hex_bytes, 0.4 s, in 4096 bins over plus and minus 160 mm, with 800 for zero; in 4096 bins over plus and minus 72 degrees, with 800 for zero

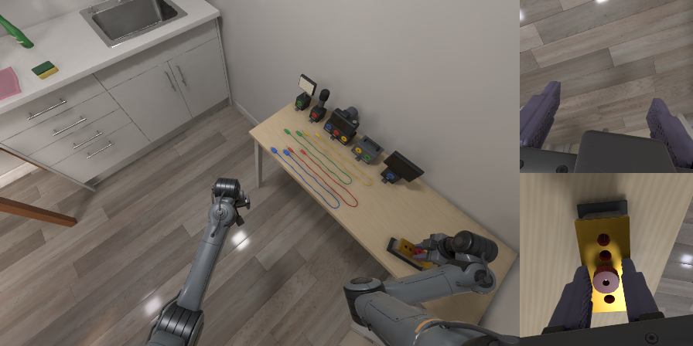R 585 795 60, 1 100 0, -48 1 -88, 33. L -100 794 225, 0 100 0, 98 0 22, 94. Base. Camera 879, 0 90 43, 100 0 0

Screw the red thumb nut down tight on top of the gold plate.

7FF7FA8017FB7F72DDA6D800800800800800800000800800800
